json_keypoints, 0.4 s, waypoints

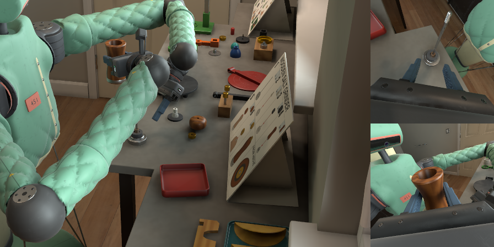R 418 -34 300, -68 70 -19, 72 70 0, 48. L 488 59 79, -39 -59 -71, -83 56 0, 54. Camera 902 -1561 1020, -16 85 -50, 98 19 2
{"right": {"points": [499.6, -118.2, 323.6, 393.1, -57.4, 300.2, 442.3, -9.8, 300.3]}, "left": {"points": [535.3, 129.5, 163.9, 457.3, 79.6, 79.0, 519.0, 38.4, 79.0]}}

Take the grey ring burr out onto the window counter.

{"right": {"points": [500.2, -119.0, 323.6, 397.6, -54.5, 300.4, 439.0, -14.4, 300.6]}, "left": {"points": [506.2, 85.8, 123.2, 428.2, 36.0, 38.2, 489.8, -5.3, 38.3]}}
